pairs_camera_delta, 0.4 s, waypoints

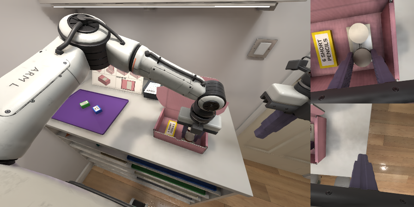R 346 98 340, 0 73 68, 94 24 -25, 0. L 151 146 459, 5 64 77, 93 24 -26, 41. Base. Head 17 43. Camera 451, 0 -73 -68

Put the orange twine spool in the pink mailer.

R: position x=+0 y=+0 z=+0 | L: position x=+0 y=+0 z=+0 rotation rx=+0.0 ry=-0.1 rz=+0.0 grip=+18 | base forward=+0 left=+0 turn_left=+0.0 | head pan=-0.1 tilt=+0.0
